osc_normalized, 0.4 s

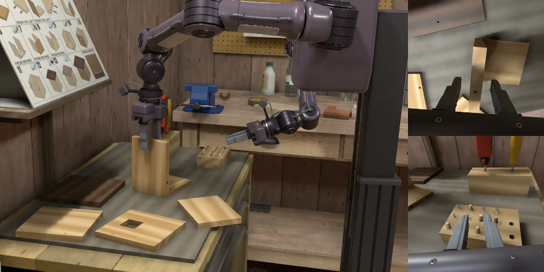R 310 -288 95, 94 10 -31, 11 -99 0, 22. L 531 37 165, 0 0 -100, -46 -89 0, 45. Base. Camera 293 1543 595, 6 -96 -26, -100 -6 2

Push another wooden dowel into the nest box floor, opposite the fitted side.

[0.000, 0.000, 0.000, 0.000, 0.000, 0.000, 0.59, 0.003, 0.000, 0.227, 0.000, 0.000, 0.000, 0.19, 0.000, 0.000, 0.000]
